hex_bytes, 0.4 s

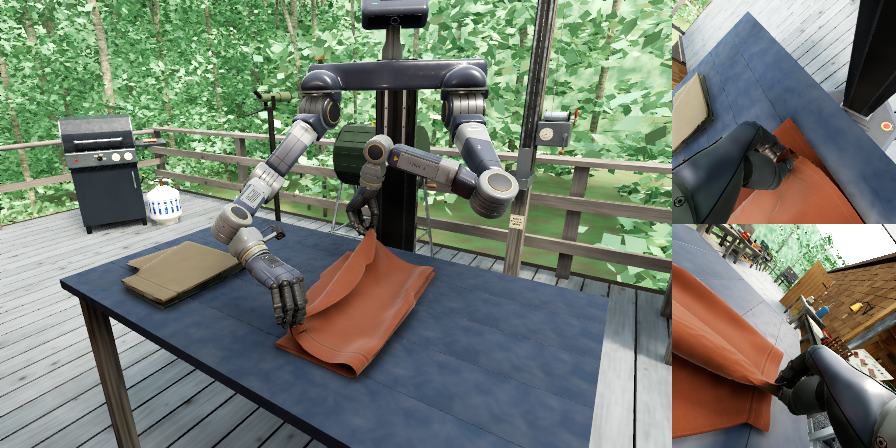R -94 441 692, 17 94 -28, 77 -31 -56, 0, tips 14 46 122, 22 57 126, 3 55 125, -12 49 122, -28 51 109. L 94 398 1068, 31 93 -21, 76 -37 -54, 0, tips 19 -49 121, 18 -63 127, 4 -51 124, -13 -49 122, -27 -52 109. Base. Camera 1302, -1 33 94, 100 2 0

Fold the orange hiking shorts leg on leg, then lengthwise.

81177E8846EE80C828FFF8008008008008008008008008008008008008008008007F469C91B6CA801804FFF800800800800800800800800800800800800800800800800800800
